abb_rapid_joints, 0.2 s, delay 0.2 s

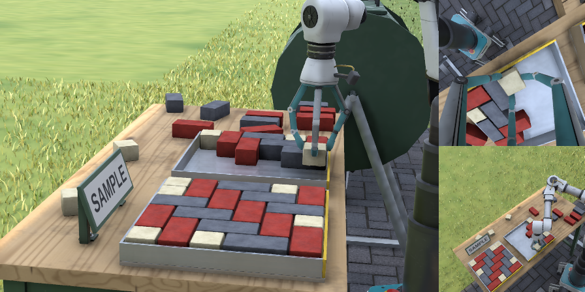R joints 102 8 -109 120 90 -72 101, 390 115 70, 0 -2 -100, 99 17 -1, 50, tips 0 -33 198, 25 15 199, -29 17 199. Torso joints 342. Base. Camera 905 1600 518, -19 -94 -28, -98 19 2
MoveAbsJ [101.5,8.0,-108.5,120.4,89.5,-71.9,101.3], vmax, fine, tool0;
g_MoveTo 50.4;
Set_thumb [0.0,-32.5,198.2];
Set_index [25.1,14.7,198.6];
Set_middle [-28.7,16.5,198.9];
Set_torso [342.0];
Set_base [0.0,0.0,0.0];

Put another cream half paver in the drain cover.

MoveAbsJ [99.7,7.7,-110.5,120.4,86.6,-70.9,102.3], vmax, fine, tool0;
g_MoveTo 35.7;
Set_thumb [-0.5,-10.7,192.9];
Set_index [5.6,2.2,192.1];
Set_middle [-2.2,-6.0,188.4];
Set_base [0.1,0.0,0.0];
